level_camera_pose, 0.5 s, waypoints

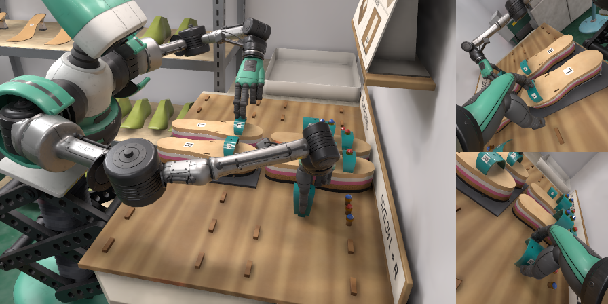R 174 538 710, 1 100 0, 21 0 98, 56, tips 17 10 125, 24 82 125, 7 82 125, -10 43 56, -22 42 51. L 44 462 1025, -1 100 -1, 19 1 98, 78, tips 15 0 124, 24 -93 126, 6 -94 124, -10 -40 66, -22 -39 59. Base. Camera 581, 0 51 86, 100 0 0
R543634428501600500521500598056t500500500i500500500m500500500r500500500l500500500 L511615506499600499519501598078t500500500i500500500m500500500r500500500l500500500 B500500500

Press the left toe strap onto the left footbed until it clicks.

R544635428501600500521500598042t501531494i499484498m500486497r500499501l501500500 L511618507500600500520500598078m500502502l501500499
